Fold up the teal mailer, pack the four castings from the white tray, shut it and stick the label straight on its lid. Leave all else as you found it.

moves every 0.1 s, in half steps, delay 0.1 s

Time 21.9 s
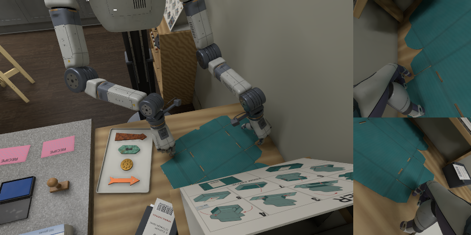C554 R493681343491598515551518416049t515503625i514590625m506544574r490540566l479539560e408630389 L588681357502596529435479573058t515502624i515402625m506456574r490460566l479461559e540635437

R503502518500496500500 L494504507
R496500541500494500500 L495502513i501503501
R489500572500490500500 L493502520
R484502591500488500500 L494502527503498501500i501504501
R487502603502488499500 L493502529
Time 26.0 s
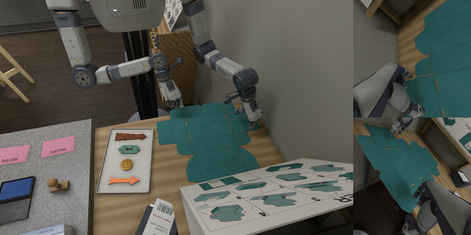C554 R503675397498600502556503417027t516518607i516577608m506544574r490540566l479539560e407639405 L580673371501597525444480580055t515502624i515408626m506456574r490460566l479461559e539640454

R588512513469514478500t500501499e579484506 L481500495496538506500
R552522504469514478500 L479504496496538506500
R516534497468514481500e509512535 L481504495497534503500
R494530496475510487500i500501500e490518537 L481502495497532503500
Re490510524 L481502495497532503500
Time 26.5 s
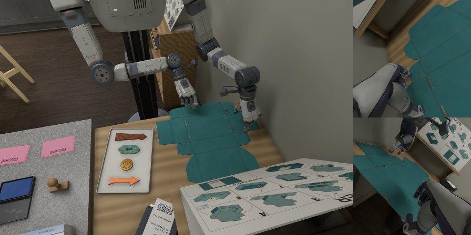C554 R520680397513596475543472414026t516518606i516575607m506544574r490540566l479539560e422638410 L576673370504597523470480593057t515502624i515404626m506456574r490460566l479461559e542639457

L483502496496532506500
L485504495498532505500
R500502500 L483504496498532505500
L483504496497532503500
L481504495495532504500
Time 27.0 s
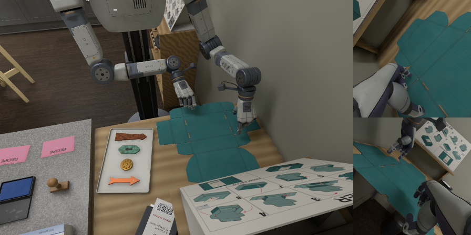C554 R519681397515594469541466415026t516518606i516576607m506544574r490540566l479539560e421639413 L572673369507598519497481598057t515502624i515404626m506456574r490460566l479461559e546637459

L481504497498532505500
L483502496498532505500
L485502495498532505500
L484504494496532506500
L483504496497532503500
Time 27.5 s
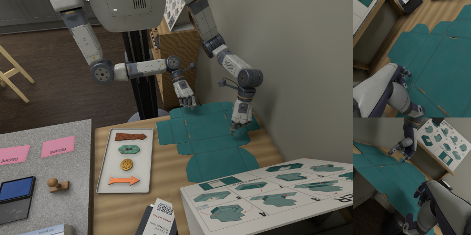C554 R519681397515594469541466415026t516518606i516576607m506544574r490540566l479539560e421639413 L567674367508599515524484596057t515502624i515404626m506456574r490460566l479461559e550635460

L483502496497532503500
L483502496497532503500
L482502494498532505500
L483504496498532505500e505496485
L482504494496534506500
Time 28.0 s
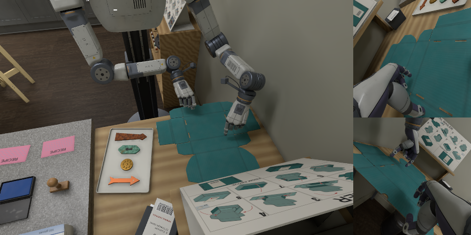C554 R519681397515594469541466415026t516518606i516576607m506544574r490540566l479539560e421639413 L563675366508599510549487586057t515502624i515404626m506456574r490460566l479461559e553633458

L481504495496538506500
L479504496498540505500
L480506493498540505500
L482508494498536505500
L485510495497530503500
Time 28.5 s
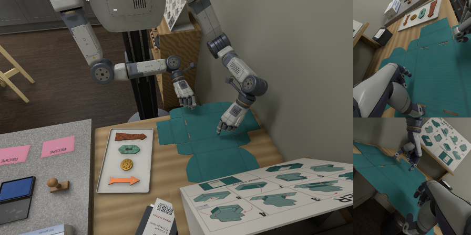C554 R519681397515594469541466415026t516518606i516576607m506544574r490540566l479539560e421639413 L558676365506600506574492567057t515502624i515404626m506456574r490460566l479461559e555632454

L488512498497520503500
L493516499499512503500
L497522499
L499530498500502500500
L501534502
